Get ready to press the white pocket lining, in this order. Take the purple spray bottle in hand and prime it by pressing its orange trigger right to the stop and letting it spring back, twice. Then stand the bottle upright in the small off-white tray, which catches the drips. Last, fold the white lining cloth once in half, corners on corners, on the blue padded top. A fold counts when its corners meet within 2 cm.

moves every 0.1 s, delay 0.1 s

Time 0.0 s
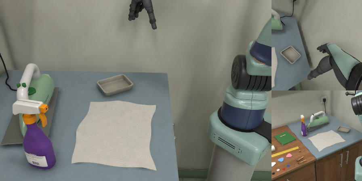C535 R507591489500600500431500573096t515488623i521606624m504606625r487607622l472604602e594534402

hold
R496507497500500503500
R491517492500499509500
R483528485499498515500
R476536478497497520500
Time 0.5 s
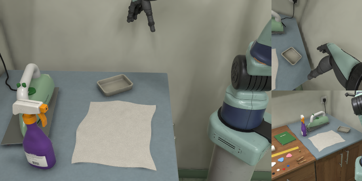C535 R504595487493600500431495572096t515488623i521606624m504606625r487607622l472604602e596534402

R469537471496495523500
R466535466494494523500
R467528466494494521500
R472520470494494517500
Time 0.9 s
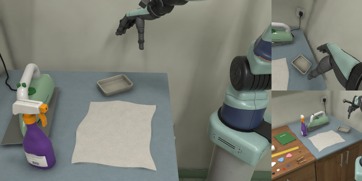C535 R493606477469595493429482568096t515488623i521606624m504606625r487607622l472604602e603530411

R477514474494495514500
R480510477494495512500
R483508480495496509500
R487505485496497507500
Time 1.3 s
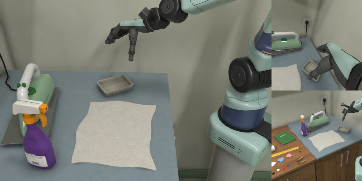C535 R485610469456588485429476566096t515488623i521606624m504606625r487607622l472604602e606525428

R491504489497498504500
R493503491497498503500
R494502492498498503500
R494501492498498503500e501498525
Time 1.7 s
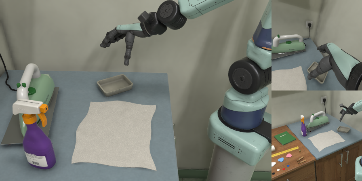C535 R482611465453586481428475565096t515488623i521606624m504606625r487607622l472604602e606524437

R494502492498498503500e500498523
R494502492498498503500e498499519
R494502492498498503500e496499515
R494501492498498503500
